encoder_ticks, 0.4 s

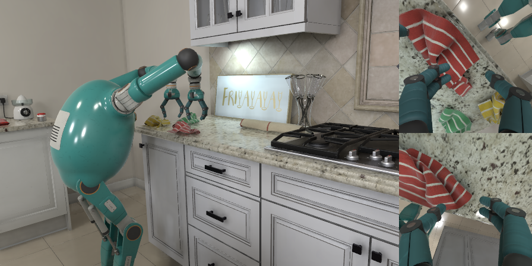R joints 146 82 -115 117 -65 78 -61, 430 -246 1005, 0 -2 -100, 44 -90 2, 62, tips 0 -46 146, 12 34 147, -12 34 147. L joints 129 30 -76 97 -71 88 -130, 384 -84 1008, 0 -1 -100, -71 70 -1, 65, tips 0 46 146, 12 -37 147, -12 -35 147. Torso joints 421. Base. Camera -571 -1621 1242, 58 79 -19, 80 -60 -3
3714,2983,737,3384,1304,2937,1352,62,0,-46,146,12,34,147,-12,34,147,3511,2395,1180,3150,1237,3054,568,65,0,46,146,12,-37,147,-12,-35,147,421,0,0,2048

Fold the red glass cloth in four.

3699,2984,734,3398,1289,2920,1362,39,0,-28,146,12,26,147,-12,26,147,3499,2390,1173,3160,1223,3042,578,43,0,33,146,12,-27,147,-12,-28,147,421,0,0,2048
